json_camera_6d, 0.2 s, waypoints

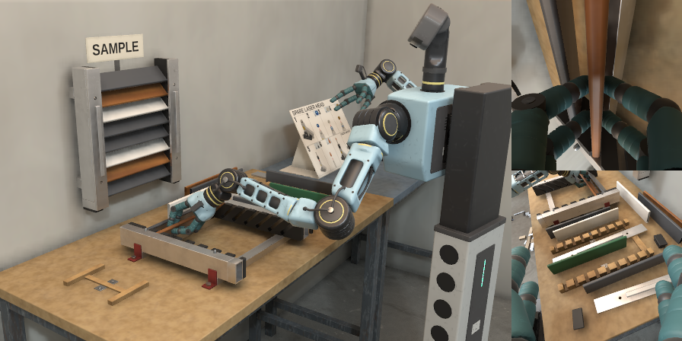R 330 -237 2058, -68 61 -39, -57 -12 81, 112, tips 19 -66 131, 19 66 131, -19 66 131, -19 -66 131. L -227 159 1641, -75 58 31, 56 81 -17, 3, tips 19 10 130, 19 -10 131, -19 -10 131, -19 10 131. Base. Camera 694, 1 -96 -29
{"right": {"position": [0.330, -0.237, 2.058], "rotation": [-0.449, -0.781, -0.434, -0.574, -0.120, 0.810], "gripper": 0.112, "thumb": [0.019, -0.066, 0.131], "index": [0.019, 0.066, 0.131], "middle": [-0.019, 0.066, 0.131], "ring": [-0.019, -0.066, 0.131]}, "left": {"position": [-0.227, 0.159, 1.641], "rotation": [0.348, -0.051, 0.936, 0.563, 0.810, -0.166], "gripper": 0.003, "thumb": [0.019, 0.010, 0.130], "index": [0.019, -0.010, 0.131], "middle": [-0.019, -0.010, 0.131], "ring": [-0.019, 0.010, 0.131]}, "base": [0.000, 0.000, 0.000]}

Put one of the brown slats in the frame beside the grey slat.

{"right": {"position": [0.330, -0.237, 2.058], "rotation": [-0.448, -0.781, -0.434, -0.574, -0.120, 0.810], "gripper": 0.112, "thumb": [0.019, -0.066, 0.131], "index": [0.019, 0.066, 0.131], "middle": [-0.019, 0.066, 0.131], "ring": [-0.019, -0.066, 0.131]}, "left": {"position": [-0.227, 0.159, 1.641], "rotation": [0.349, -0.053, 0.936, 0.564, 0.810, -0.164], "gripper": 0.005, "thumb": [0.019, 0.012, 0.131], "index": [0.019, -0.012, 0.131], "middle": [-0.019, -0.012, 0.131], "ring": [-0.019, 0.012, 0.131]}, "base": [0.000, 0.000, 0.000]}
